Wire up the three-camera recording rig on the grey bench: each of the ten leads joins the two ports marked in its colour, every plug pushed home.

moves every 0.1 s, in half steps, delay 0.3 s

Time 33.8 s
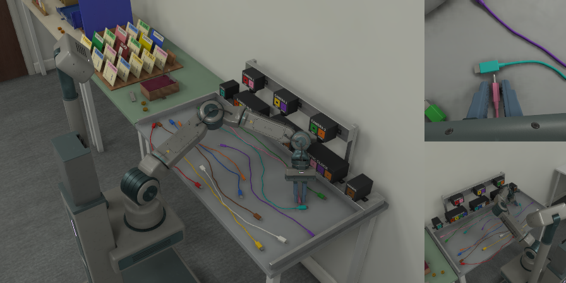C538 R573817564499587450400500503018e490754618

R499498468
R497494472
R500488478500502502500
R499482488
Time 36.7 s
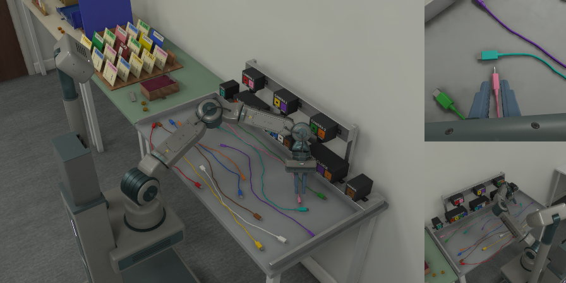C538 R573811568498587450400500503015e489752618

R502520496
R500516496500500500503
hold
R500502500
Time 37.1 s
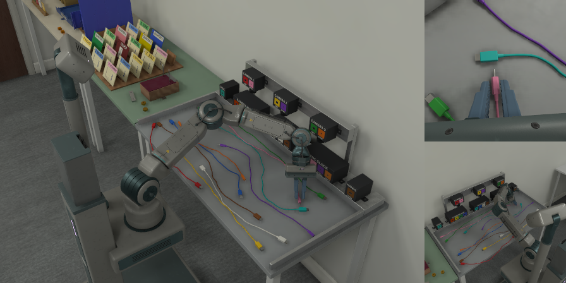C538 R573816567498587450400500503015e490753618

hold
hold
R500502502
R500504504500500500482
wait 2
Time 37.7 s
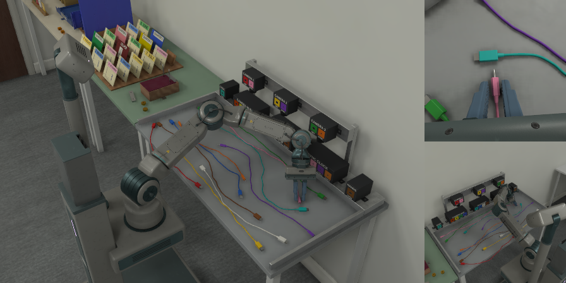C538 R573817566498587450400500503018e490754618

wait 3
R500498502
R498490504
R498474504502496500500
R500460504502490500500
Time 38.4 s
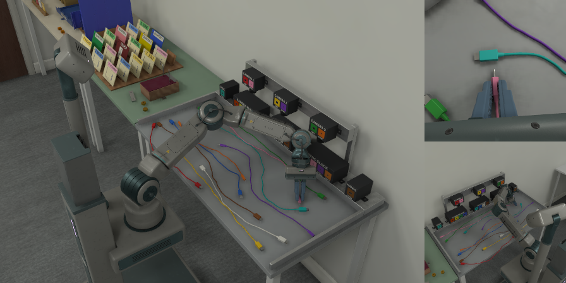C538 R573817567499586450400500504009e490754618

R501456506500480500500
R501458506498472500500e473468507
R499462506498468500500e467466507
R500468504500466500500e466462503
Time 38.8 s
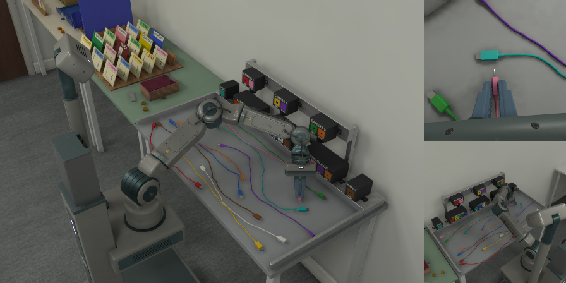C538 R573813568500587451400500500009e489751618

R501472506500464500500
R501472506500462500500
R499474508500462500500
R499472508500464500500
